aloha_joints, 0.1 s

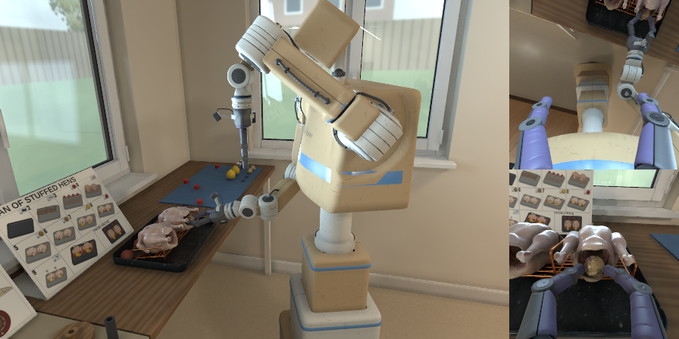R joints 5 4 -46 79 58 -18 104, 483 -233 69, 91 -28 -31, -30 -96 -1, 26, tips 0 -22 146, 0 21 146. L joints 131 -12 -94 89 -77 40 -76, 282 -21 374, 0 0 -100, 0 -100 0, 126, tips 0 75 146, 0 -74 147. Torso joints 587. Base. Camera 303 954 659, -5 -95 -32, -100 6 -3
[2.283, -0.215, -1.636, 1.546, -1.346, 0.691, -1.324, 1.00, 0.000, 0.075, 0.146, 0.000, -0.074, 0.147, 0.083, 0.077, -0.811, 1.374, 1.019, -0.315, 1.821, 0.21, 0.000, -0.022, 0.146, 0.000, 0.021, 0.146, 0.587, 0.000, 0.000, 0.000]

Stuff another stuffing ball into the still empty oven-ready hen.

[2.282, -0.215, -1.637, 1.545, -1.346, 0.690, -1.325, 1.00, 0.000, 0.075, 0.146, 0.000, -0.074, 0.147, 0.087, 0.078, -0.818, 1.355, 1.020, -0.312, 1.838, 0.09, 0.000, -0.019, 0.146, 0.000, 0.017, 0.145, 0.588, 0.000, 0.000, 0.000]
